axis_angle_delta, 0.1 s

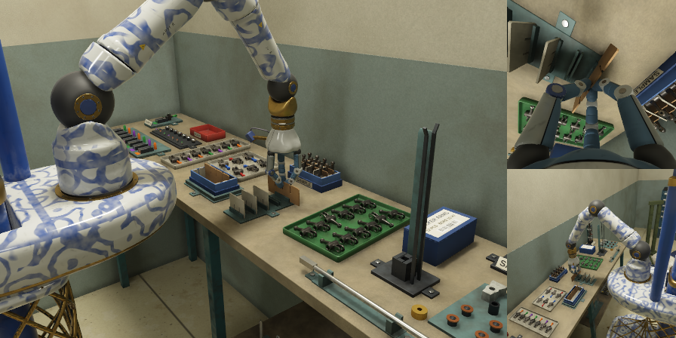R 527 -6 51, -1 0 -100, 100 0 -1, 0, tips 0 -8 146, 5 4 146, -6 4 145. Base. Camera -178 -898 539, 53 77 -37, 81 -58 -4

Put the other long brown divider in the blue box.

position: 0.0 0.0 0.9; gripper: 1.9; thumb: 0.0 2.0 -1.3; index: -2.2 -1.6 -2.0; middle: 2.3 -1.4 -1.9
base: 0.0 0.0 0.0
